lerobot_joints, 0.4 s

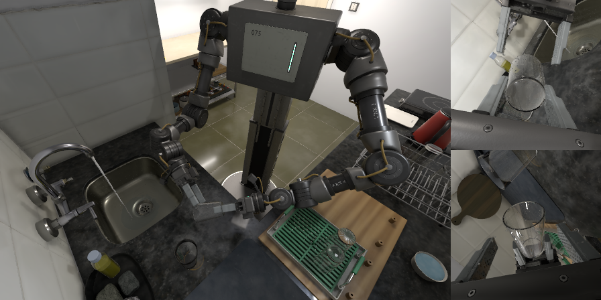R joints 22 2 1 81 -71 -27 -49, 588 -38 1007, 41 82 -41, -56 -13 -82, 89. L joints 53 33 -102 88 19 1 1, 578 37 1000, 52 -83 -23, -55 -11 -83, 52. Torso joints 917. Base. Camera 876 198 1637, -63 -31 -72, -46 89 3
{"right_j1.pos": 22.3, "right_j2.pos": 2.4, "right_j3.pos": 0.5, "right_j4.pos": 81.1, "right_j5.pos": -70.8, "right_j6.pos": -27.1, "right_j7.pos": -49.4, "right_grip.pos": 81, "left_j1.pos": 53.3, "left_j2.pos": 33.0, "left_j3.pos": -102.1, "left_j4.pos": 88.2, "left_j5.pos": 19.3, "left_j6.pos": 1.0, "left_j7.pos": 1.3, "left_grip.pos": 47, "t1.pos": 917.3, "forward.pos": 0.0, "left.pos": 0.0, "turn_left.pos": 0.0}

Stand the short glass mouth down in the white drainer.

{"right_j1.pos": 26.5, "right_j2.pos": 7.3, "right_j3.pos": -12.6, "right_j4.pos": 79.4, "right_j5.pos": -52.6, "right_j6.pos": -30.4, "right_j7.pos": -68.2, "right_grip.pos": 96, "left_j1.pos": 63.9, "left_j2.pos": 46.3, "left_j3.pos": -103.7, "left_j4.pos": 106.3, "left_j5.pos": 2.1, "left_j6.pos": -8.9, "left_j7.pos": 11.1, "left_grip.pos": 38, "t1.pos": 917.1, "forward.pos": 0.0, "left.pos": 0.0, "turn_left.pos": 0.0}
